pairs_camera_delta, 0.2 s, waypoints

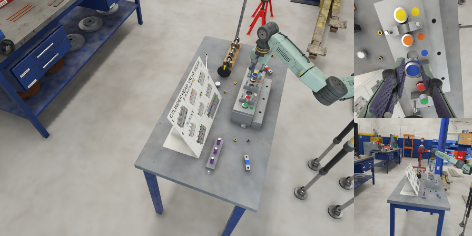R 406 -232 1306, 2 61 80, 80 47 -38, 29. Base. Camera 1107, -3 -60 -80

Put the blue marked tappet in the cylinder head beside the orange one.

position x=+0 y=+25 z=+33 rotation rx=+0.1 ry=+0.0 rz=+0.0 grip=-10 | base forward=+0 left=+0 turn_left=+0.0
